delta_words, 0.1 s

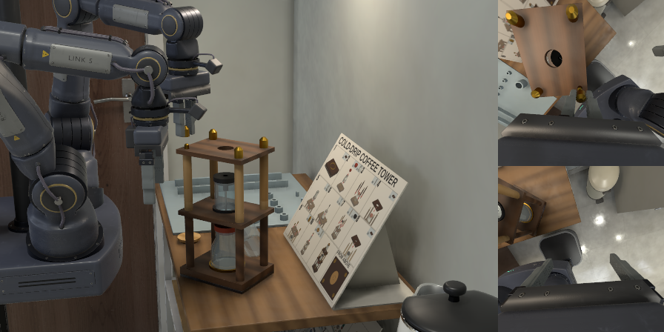R -178 419 1285, 0 100 0, -1 0 -100, 110. L -139 368 1522, 0 100 0, -69 0 -73, 18. Base. Camera 712, 0 28 96, 100 1 0

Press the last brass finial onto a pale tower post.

R right 0 L down 4 tipaway 0 close 9 B500500500
